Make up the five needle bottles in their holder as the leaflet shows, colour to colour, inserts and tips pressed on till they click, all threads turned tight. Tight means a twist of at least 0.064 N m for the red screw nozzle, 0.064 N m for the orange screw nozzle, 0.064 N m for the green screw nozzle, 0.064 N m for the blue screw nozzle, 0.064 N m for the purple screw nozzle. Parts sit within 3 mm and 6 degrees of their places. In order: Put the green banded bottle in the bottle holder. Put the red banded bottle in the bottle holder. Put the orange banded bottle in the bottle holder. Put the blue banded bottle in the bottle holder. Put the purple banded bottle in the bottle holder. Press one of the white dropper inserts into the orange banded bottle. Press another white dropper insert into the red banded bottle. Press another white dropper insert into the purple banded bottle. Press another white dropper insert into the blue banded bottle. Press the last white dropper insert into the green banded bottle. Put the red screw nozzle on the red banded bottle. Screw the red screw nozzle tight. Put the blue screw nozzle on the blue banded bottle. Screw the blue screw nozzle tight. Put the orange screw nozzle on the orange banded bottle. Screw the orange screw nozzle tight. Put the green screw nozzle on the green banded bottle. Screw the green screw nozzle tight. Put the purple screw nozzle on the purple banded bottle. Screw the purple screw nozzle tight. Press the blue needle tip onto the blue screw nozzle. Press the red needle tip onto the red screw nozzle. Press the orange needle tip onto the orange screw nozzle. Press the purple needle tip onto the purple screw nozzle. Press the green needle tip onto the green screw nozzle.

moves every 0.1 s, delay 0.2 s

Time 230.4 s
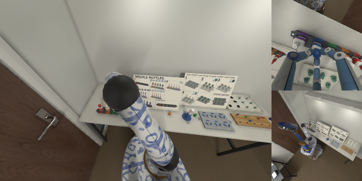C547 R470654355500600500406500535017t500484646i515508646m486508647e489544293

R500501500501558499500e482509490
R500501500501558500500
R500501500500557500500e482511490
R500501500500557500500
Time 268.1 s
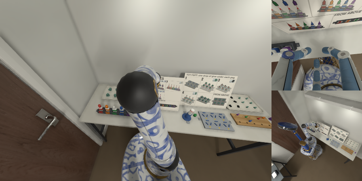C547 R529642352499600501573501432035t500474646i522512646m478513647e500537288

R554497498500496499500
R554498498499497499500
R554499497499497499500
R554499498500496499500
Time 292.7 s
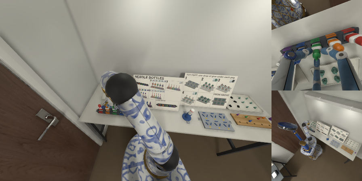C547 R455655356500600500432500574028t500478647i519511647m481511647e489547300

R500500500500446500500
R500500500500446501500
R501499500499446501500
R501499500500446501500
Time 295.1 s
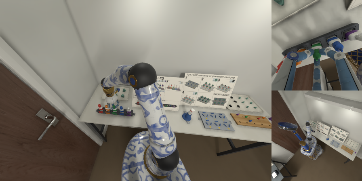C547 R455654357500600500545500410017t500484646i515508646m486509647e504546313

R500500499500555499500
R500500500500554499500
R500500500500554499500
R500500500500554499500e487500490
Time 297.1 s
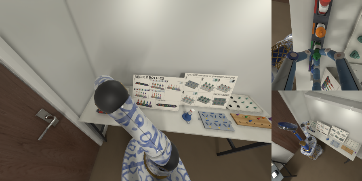C547 R454655356500600500556500583017t500484646i514508646m486508647e481550294

R500501500500554500500
R500501500500554500500
R500500500500554499500e484511489
R501500500500554499500
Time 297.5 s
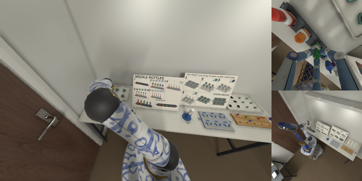C547 R454655356500600500599500513017t500484646i514508646m486508647e475553289

R500501500501554499500
R500501500501555500500i490500496m506491496
R500500500500555500500e485515490
R500500500500550500500i489503496m504488496
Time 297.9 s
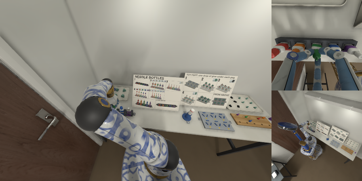C547 R454655356500600501569501428017t500484646i516504646m488511646e467559284

R500500500500531499500
Ri490505498m503486496
Ri493502498
hold
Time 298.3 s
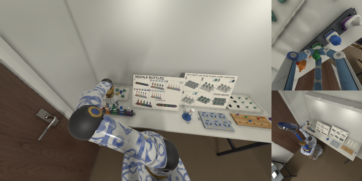C547 R454655356500600500518500402016t500483646i514506645m489512646e463563281

R500501501500498500500
R500500501500484500500
R500500500500472501500t500506498i495499499m504494498
R500500500500480501500t500502499i499499499m501497499
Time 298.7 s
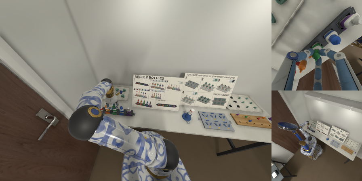C547 R454655356500600500519500402016t500483646i513508646m489512646e463563281

R500500500500493500500t500499500i501499500m501501500
Rt500499500i502500500m500501500
Rt500498500i503500500m499501499
Rt500498500i503501500m498501500
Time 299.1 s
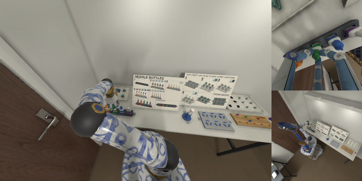C547 R454655356500600500545500411018t500482647i512509646m488512647e466561283

Rt500496500i504502500m497502500
R500500500m496502500
Rt500498500i503501501m495500500
Ri503501501m496498500
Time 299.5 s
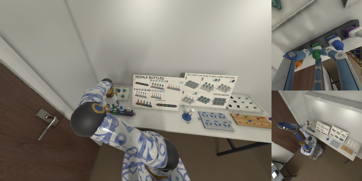C547 R454655356500600500545500411023t500479647i516510646m486514646e465561283

Rm497498500
Rm498498500
hold
hold
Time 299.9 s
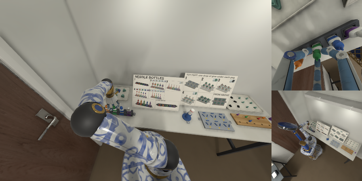C547 R454655356500600500545500411029t500477647i519511646m481513646e465561283

R500492500t500499500i501500500m499500500
R500484500500499500500
R500478499500497500500
R499476498500493500500m499500500
R499481492500489500500
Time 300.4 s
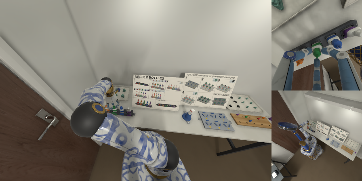C547 R454652356500600501545501411030t500476647i520512647m480512646e467559282

R498489486500487500500
R498494484500487499500
R499496485499489499500e504495489
R499497492499494500500
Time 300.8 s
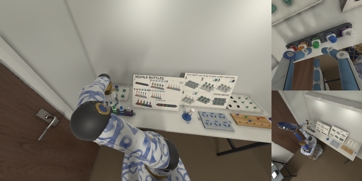C547 R454644353499600501558501419031t500476647i520512647m479512647e471554278

R499499498500498500500
R500500500
hold
hold
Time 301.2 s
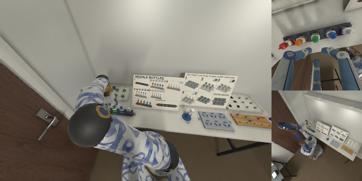C547 R453643349500600501566501425031t500476647i520512647m479512647e472552275

B499498500
B498493500
B496487500
B495482500
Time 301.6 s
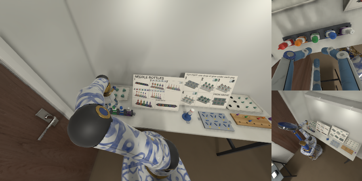C547 R454643349500600501566500425031t500476647i520512647m479512647e472552275

B494477500
B492472500
B490467500
B489463500
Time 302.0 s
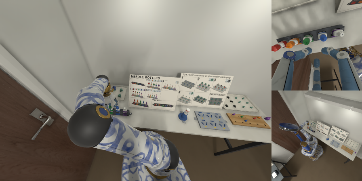C547 R454643349500600501566500425031t500476647i520512647m479512647e472552275

B488459500
B487456500
B486453500
B485450500
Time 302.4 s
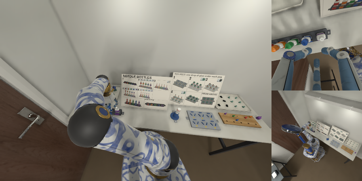C547 R453643349500600501566500425031t500476647i520512647m479512647e472552275

B484447500
B484445500
B484445500
B483444500
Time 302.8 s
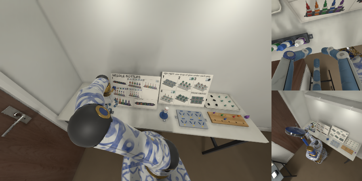C547 R453643349500600501566500425031t500476647i520512647m479512647e469552275

B483443500
B483443501
B484445501
B484446500
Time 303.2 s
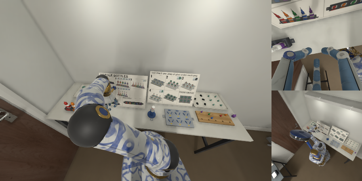C547 R453643349500600501566500425031t500476647i520512647m479512647e469552275

B484448500
B485450500
B486453500
B487456500
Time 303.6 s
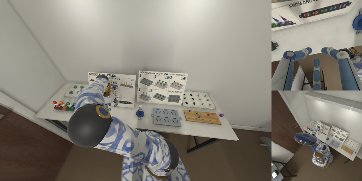C547 R453643349500600501566500425031t500476647i520512647m479512647e469552275

B488459500
B489463500
B491468500
B492473500
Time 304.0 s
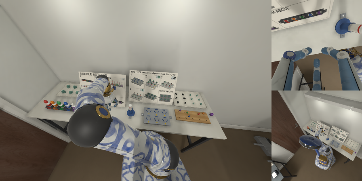C547 R453643349500600501566500425031t500476647i520512647m479512647e470552275

B493477500
B495482500
B497488500
B498493500
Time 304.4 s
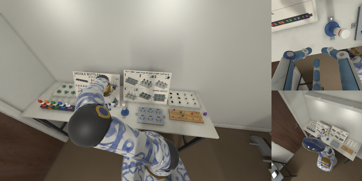C547 R453643349500600501566501425031t500476647i520512647m479512647e471552275

hold
hold
hold
R508494499500497500500
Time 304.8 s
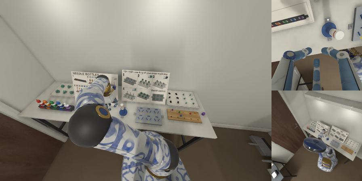C547 R453643349500600501566500425031t500476647i520512647m479512647e472552275

R517488499500493500500
R529485498500489500500
R540485497500486500500
R549486496500483500500
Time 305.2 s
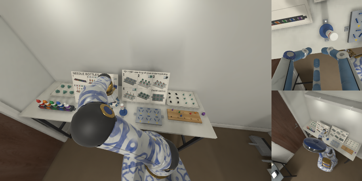C547 R459639348500600501572501430031t500476647i520512647m479512647e475550274

R552487496500482499500
R553489497500482499500
R554491498500482499500
R555495499500482499500
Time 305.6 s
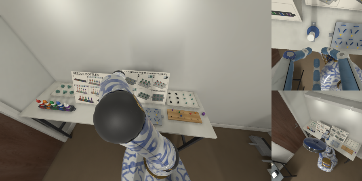C547 R480634346499600501587501451031t500476647i520512647m479512647e491539273

R555498499500482498500
R555501500500482498500e533493503
R555504501500482499500e521497502
R554505501500482499500
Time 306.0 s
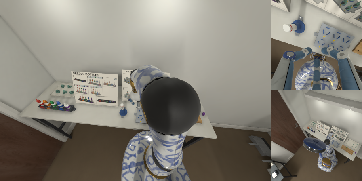C547 R504633346499600501597501477031t500476647i520512647m479512647e513531275

R555506502500482498500
R555507502500482498500
R555507502500482499500
R555506502500482499500
